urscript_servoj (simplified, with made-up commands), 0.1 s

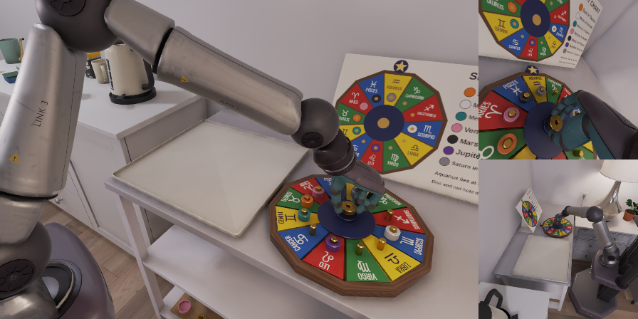R joints -4 36 -44 92 46 29 -28, 581 -256 61, -1 2 -100, 84 -54 -2, 25, tips 15 27 124, 25 66 126, 6 67 125, -10 42 57, -22 41 52. Torso joints 470. Base. Camera 133 -420 462, 56 62 -55, 73 -69 -3
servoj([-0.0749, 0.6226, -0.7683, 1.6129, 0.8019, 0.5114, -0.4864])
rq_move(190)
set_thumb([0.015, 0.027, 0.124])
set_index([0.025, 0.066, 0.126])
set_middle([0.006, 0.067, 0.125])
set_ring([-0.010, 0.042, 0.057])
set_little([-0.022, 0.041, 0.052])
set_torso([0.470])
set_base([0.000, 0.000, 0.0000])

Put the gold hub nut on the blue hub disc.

servoj([-0.4000, 0.9046, -1.2154, 1.5461, 0.6916, 0.6876, 0.2923])
rq_move(229)
set_thumb([0.016, 0.033, 0.123])
set_index([0.024, 0.060, 0.125])
set_middle([0.006, 0.063, 0.124])
set_ring([-0.010, 0.043, 0.057])
set_base([0.000, 0.000, -0.0001])
